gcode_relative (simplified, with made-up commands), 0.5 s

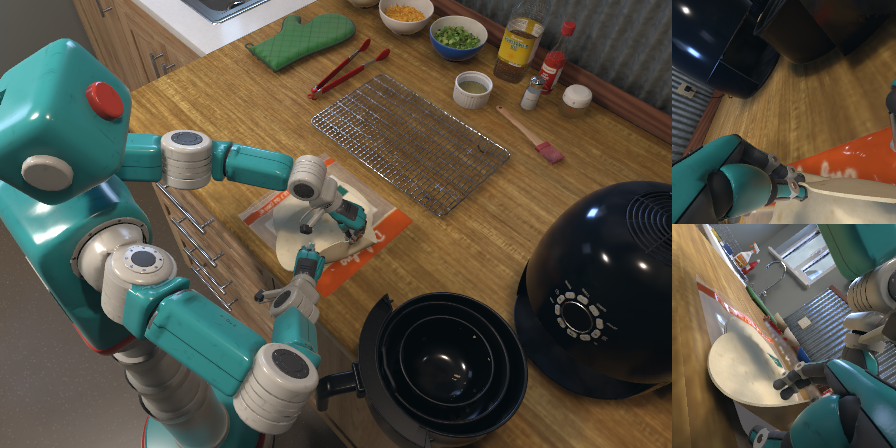R 307 -158 28, 39 31 -87, 68 53 50, 30, tips 10 11 82, 15 51 83, 4 51 82, -7 26 43, -14 25 39. L 397 -182 49, 1 -3 -100, -56 83 -3, 0, tips 9 -26 83, 14 -31 82, 5 -32 85, -7 -28 38, -14 -27 35. Camera -5 -561 855, 41 43 -81, 73 -68 1

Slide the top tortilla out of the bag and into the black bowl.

T1 G91 G1 X0.0 Y0.0 Z0.0 A0.0 B0.0 C0.0 S16.7
T1 M100 (thumb) 0.0 6.8 0.0
T1 M100 (index) 0.0 -7.4 0.1
T1 M100 (middle) 0.0 -7.4 0.1
